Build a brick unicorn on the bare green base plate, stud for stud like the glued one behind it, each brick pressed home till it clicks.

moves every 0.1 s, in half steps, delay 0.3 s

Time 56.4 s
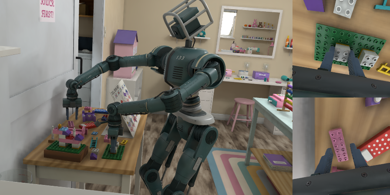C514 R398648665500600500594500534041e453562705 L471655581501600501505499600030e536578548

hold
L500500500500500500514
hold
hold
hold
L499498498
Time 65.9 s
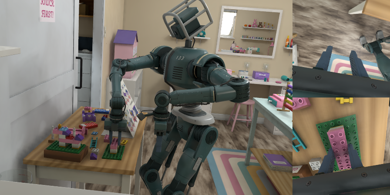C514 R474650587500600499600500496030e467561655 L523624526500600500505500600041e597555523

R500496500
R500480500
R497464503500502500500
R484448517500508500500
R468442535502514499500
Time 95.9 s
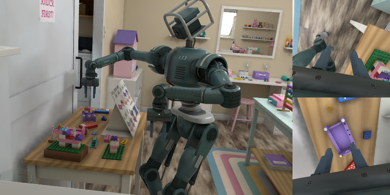C514 R415624712500600501600500504042e473551757 L524624560500600500400500496045e592563530

hold
hold
hold
hold
hold
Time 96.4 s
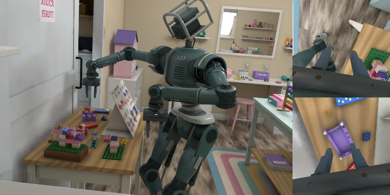C514 R417624715500600501600500500042e476551758 L519624559501600500400501499045e587563527

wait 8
B499500499
B495502491
B490504478
B487506471
B489504478
B494500491
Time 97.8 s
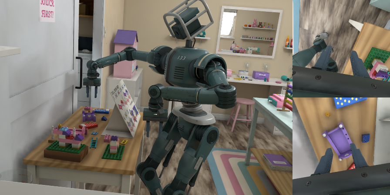C514 R419624718500600501600500499042e477550759 L519624561501600500400501501045e587563527

B495492499
B491483500
B485475499
B481470498
B481469498
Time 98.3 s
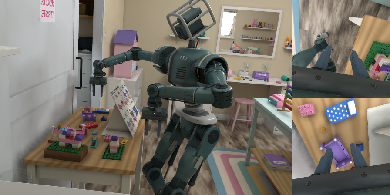C514 R426624728500600501600500494042e488551766 L518625566501600500400501506045e584563529

B483472498
B486479499
B491487499
hold
hold
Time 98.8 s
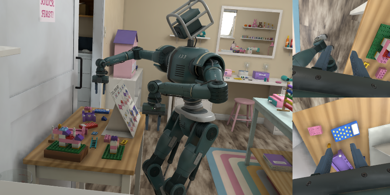C514 R427624747500600500600500493042e489551784 L518624584501600500400501507045e584563545

hold
hold
hold
hold
hold
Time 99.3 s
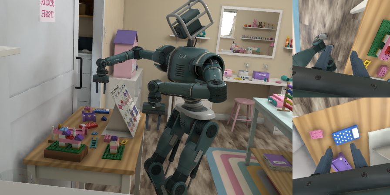C514 R428624749500600501600500493042e490551788 L519624586500600500400500507045e584563549

R488486503500488500500 L509488495500500500497
R473474509502472499500 L523478492
R452474515502452501500 L541474483
R435484520504436501500 L558480476
R433504520504426501500 L574490468
R441524518504422501500 L584502467
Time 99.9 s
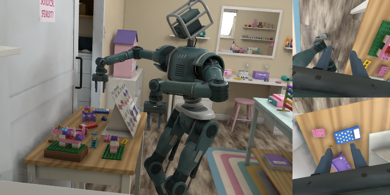C514 R425622750500600501600500502042e489550787 L521622586500600500400500507042e586562549

R452544515505422503500 L579514469
R462556512503422505500 L564520475
R470564510503422505500 L545520482
R475568509503422503500 L528518488
R480572503501426504500e483518476 L513512494
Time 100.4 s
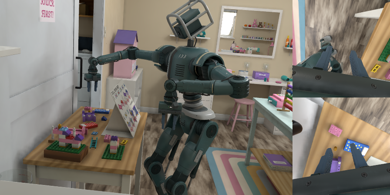C514 R410624755497600504579500561042e480551778 L539621578500600500400500507042e608556550

R483572505501436504500e483522474
R486560504501456504500 L500500500
R492544502501476502500
R496522501501490502500
hold
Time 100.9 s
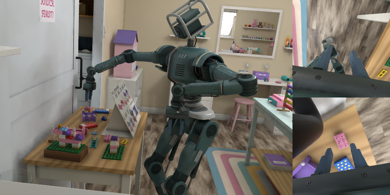C514 R403642756491600502525500597042e475557772 L546624575500600500400500507042e616554552

hold
hold
R498512499
R496526499
R493536498
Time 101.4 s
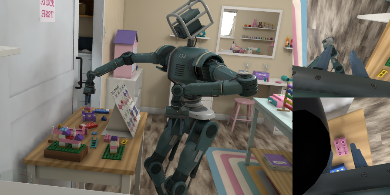C514 R402648757490600501514500599042e474560770 L546624575500600500400500507042e616554552

R494538500
R496532499
R498522501
R498510501
R500504500
